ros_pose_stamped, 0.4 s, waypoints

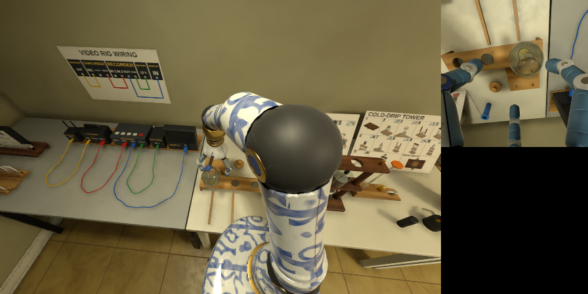R 389 211 1031, 1 -1 -100, 62 78 0, 99, tips 0 -57 146, 49 28 147, -50 29 147. Base. Camera 16 159 1601, 63 6 -77, 10 -100 0
pose: {position: {x: 0.3891, y: 0.2109, z: 1.0308}, orientation: {x: 0.330, y: 0.944, z: -0.002, w: 0.005}}
gripper: {position: 0.0986}
thumb: {thumb_x: 0.0000, thumb_y: -0.0575, thumb_z: 0.1463}
index: {index_x: 0.0493, index_y: 0.0284, index_z: 0.1466}
middle: {middle_x: -0.0497, middle_y: 0.0289, middle_z: 0.1470}
base: {forward: 0.0000, left: 0.0000, turn_left: 0.000}

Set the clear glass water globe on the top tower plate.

pose: {position: {x: 0.3982, y: 0.2419, z: 0.9988}, orientation: {x: 0.331, y: 0.943, z: 0.003, w: 0.003}}
gripper: {position: 0.0992}
thumb: {thumb_x: 0.0000, thumb_y: -0.0576, thumb_z: 0.1463}
index: {index_x: 0.0495, index_y: 0.0286, index_z: 0.1466}
base: {forward: 0.0000, left: 0.0005, turn_left: 0.000}
